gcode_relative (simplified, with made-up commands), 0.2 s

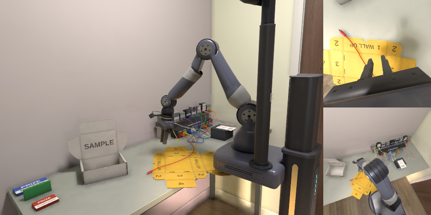R 461 187 109, 7 16 -98, 92 -40 0, 25. Base. Camera -400 1043 549, 70 -69 -20, -71 -70 -4

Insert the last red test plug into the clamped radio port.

G91 G1 X-16.2 Y43.4 Z0.3 A0.1 B-0.1 C7.8 S25.1
